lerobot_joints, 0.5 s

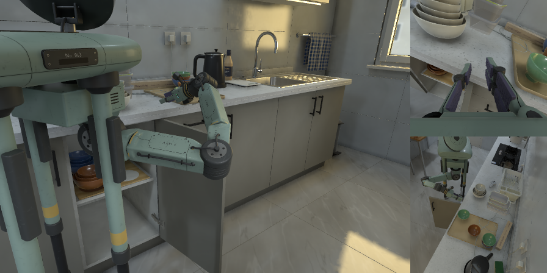R joints 82 80 -63 120 -46 62 -53, 645 31 884, 25 89 -38, 95 -16 26, 30. Torso joints 434. Base. Camera -393 -631 1150, 86 39 -34, 42 -91 2
{"j1.pos": 81.6, "j2.pos": 80.1, "j3.pos": -63.1, "j4.pos": 119.7, "j5.pos": -46.1, "j6.pos": 62.2, "j7.pos": -53.2, "grip.pos": 25, "t1.pos": 433.8, "forward.pos": 0.0, "left.pos": 0.0, "turn_left.pos": 0.0}

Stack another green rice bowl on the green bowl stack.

{"j1.pos": 69.4, "j2.pos": 93.7, "j3.pos": -63.9, "j4.pos": 104.1, "j5.pos": -52.8, "j6.pos": 56.8, "j7.pos": -45.0, "grip.pos": 25, "t1.pos": 433.8, "forward.pos": 0.0, "left.pos": 0.0, "turn_left.pos": 0.0}
